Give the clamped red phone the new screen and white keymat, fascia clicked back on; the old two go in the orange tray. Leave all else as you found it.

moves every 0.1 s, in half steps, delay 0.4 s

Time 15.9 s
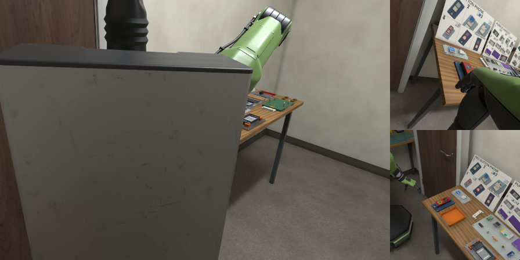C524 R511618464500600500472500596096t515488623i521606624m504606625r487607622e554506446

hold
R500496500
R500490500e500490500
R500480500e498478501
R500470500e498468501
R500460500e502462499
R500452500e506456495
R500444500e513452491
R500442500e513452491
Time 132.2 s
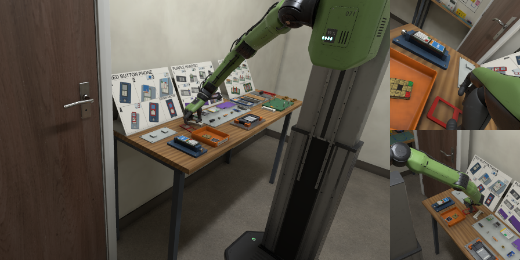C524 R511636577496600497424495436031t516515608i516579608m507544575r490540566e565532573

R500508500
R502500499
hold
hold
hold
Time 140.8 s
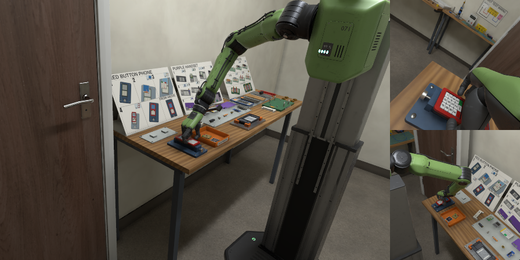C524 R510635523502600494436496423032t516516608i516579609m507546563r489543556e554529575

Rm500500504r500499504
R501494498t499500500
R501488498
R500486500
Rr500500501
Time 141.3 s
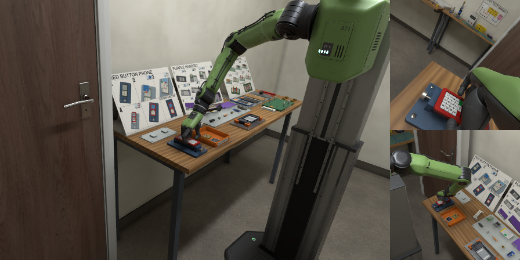C524 R510635523502600494436496423031t516515608i516579608m507543573r490541564e554529575

Ri499500500
hold
hold
R500498500t501503499i501495500
R498498501502498501500t502511499i502488500
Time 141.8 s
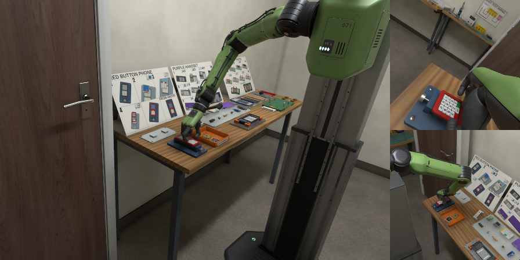C524 R510633523502600494436496423031t515515608i516579608m507543574r490541566e554527575

R493496504504498501500t500503500i500496499m500500499r500500499
R490496507504498501500t500502499i500498499m499500500r500499500
R487496509506498502500t500500499i500496500
R487496509506498502500t501502499i501495500
R488496507506498502500t501502500
R490496505t500504500r500501500
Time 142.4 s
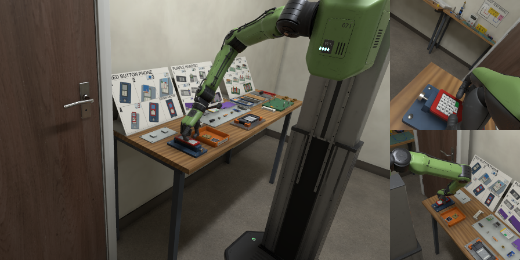C524 R509633524501600496437497422021t516522607i517571608m507543574r490541566e553527575

R493498502t500504500i500499500
R498498501502500501500t500501499i500498499
Rt500506498i501492497m501500498r500500498
Rt500501500i500498500m501500500r500500499
R501500498t501506499i501495499m500500498r500500498
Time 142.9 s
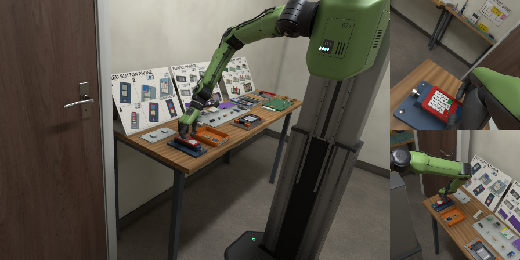C524 R506632526500600499438500421016t517524606i518568608m506543574r490540566e550524574

R501508498t500498502i499504502m500501501r500500501e500510500
R500520500t500498501e500522500
R500528500t500497501e498528499
R500520500m500500501e498520499
Re500508500
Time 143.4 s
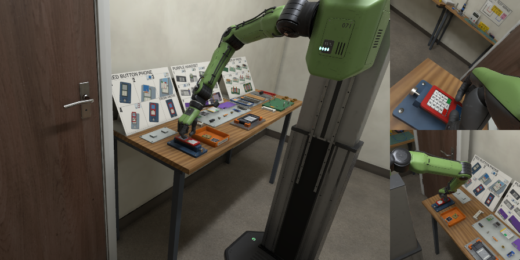C524 R506632526500600500438500421008t517529605i518563606m506543573r490541565e549524574

Ri499503502
hold
Rt500499502i499503503
Ri499504503
R501502502501500496500t501498503i499506504
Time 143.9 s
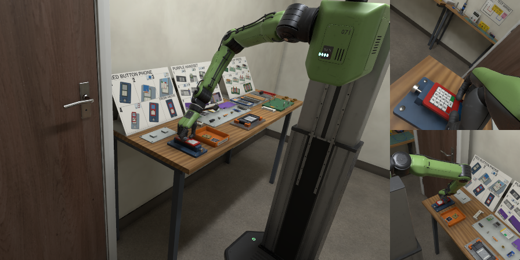C524 R505635526500600500438500421012t517527605i518565606m506544574r490540566e549528574

R499494502502500492500t501497503
R499484502504498487500i499507504
R498474499506498481500
R499472498503498476500t500500499i500501500
R498476499497498476500i500497498
R499484502493500481500t499501499
R499490502
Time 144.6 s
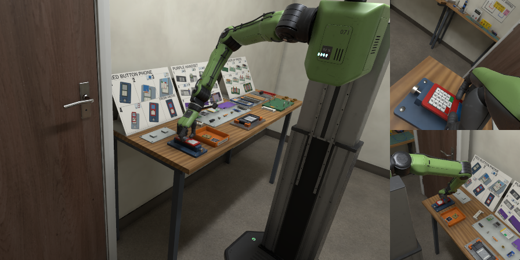C524 R505634526505600501439504421017t518525608i517570609m506544574r490540566e545524573

R502496501499500498500i500499499
hold
hold
R499496496499500496500t499491500i499509500
R498490493498498491500t498485508i498517511
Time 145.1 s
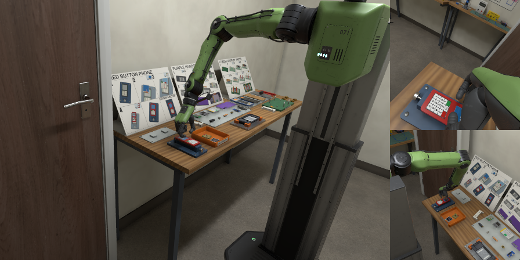C524 R506629526521598500441513420016t517525607i517569608m506544574r490540566e534515568

R495480488494498484500t498481515i498522518
R493472481490498478500t500476516i499522515
R494470479486498477500t502477508i501520504
R495470480487498481500t501483502i501512499
R497470482486500483500t499492499
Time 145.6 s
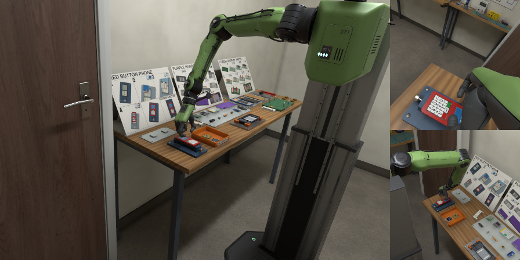C524 R506628525524597499442514420027t516518609i516577611m506544574r490540566e532514567

R497468480486500483500
R495460476483498480500t499499500
R494450469481498478500
R494452469483498478500
R497460474486498483500
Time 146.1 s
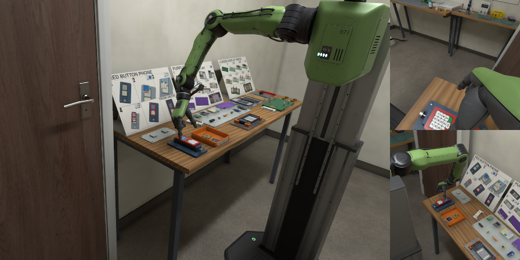C524 R505620520541591490445515418071t516488623i515606624m506544574r490540566e527510562

R499474483491498489500
R500484492495500494500
R499492496
hold
R501498498500500500500
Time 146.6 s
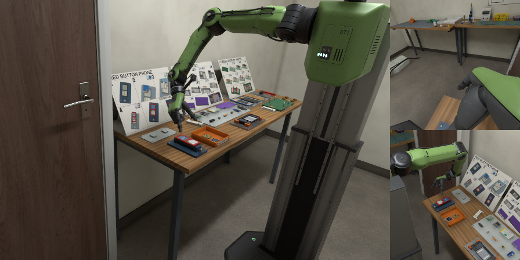C524 R504609513556580478449513415072t515488623i515606624m506544574r490540566e524508559

hold
R502500501
hold
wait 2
R502500501
hold
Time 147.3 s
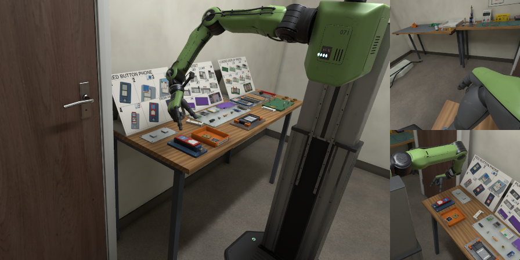C524 R504606511559578477450512414072t515488623i515606624m506544574r490540566e524508559

hold
hold
hold
hold
hold
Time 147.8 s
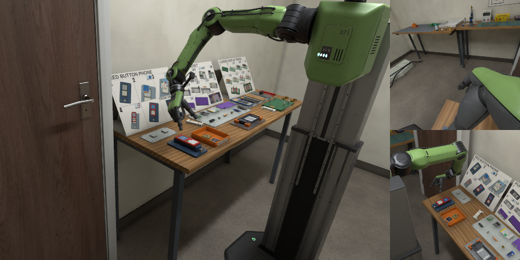C524 R504607512559578477450512414072t515488623i515606624m506544574r490540566e524508559

hold
hold
hold
hold
hold
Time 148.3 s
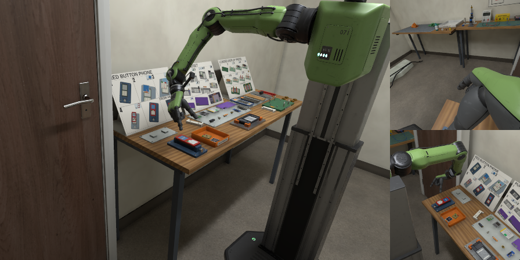C524 R504607512559578477450512414072t515488623i515606624m506544574r490540566e524508559

done
